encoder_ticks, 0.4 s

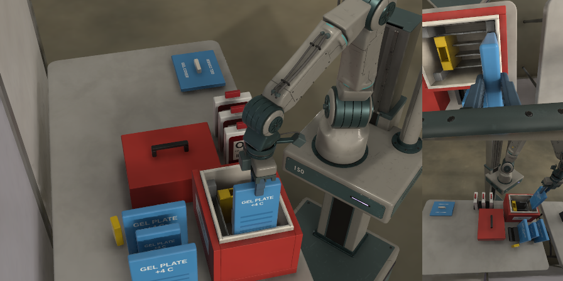R joints -37 8 -45 113 6 61 29, 461 -32 349, 1 0 -100, 64 77 0, 24. Torso joints 525. Base. Camera 1238 435 1391, -56 -44 -70, -61 79 -1
1630,2139,1538,3337,2121,2740,2379,24,525,0,0,2048

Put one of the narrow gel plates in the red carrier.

1651,2202,1544,3396,2181,2640,2323,13,526,0,0,2048
